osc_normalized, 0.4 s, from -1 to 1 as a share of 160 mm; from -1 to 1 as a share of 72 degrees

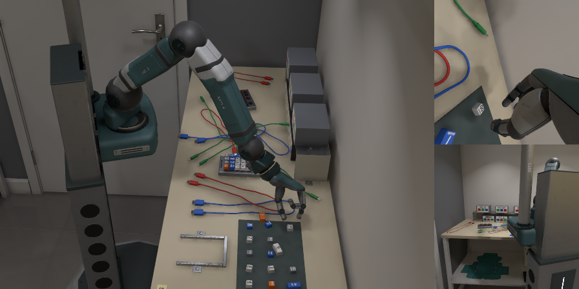R 484 -413 61, -7 -53 -85, 99 -13 0, 16, tips 15 25 125, 15 68 125, 6 44 74. Base. Camera -10 -1475 1184, 19 78 -60, 97 -24 0

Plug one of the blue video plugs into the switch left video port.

[-0.238, 0.149, -0.043, -0.185, 0.006, 0.106, 0.68, 0.000, 0.000, 0.000, 0.000, 0.000, 0.000, 0.000, 0.000, 0.000, 0.000, 0.000, 0.000]
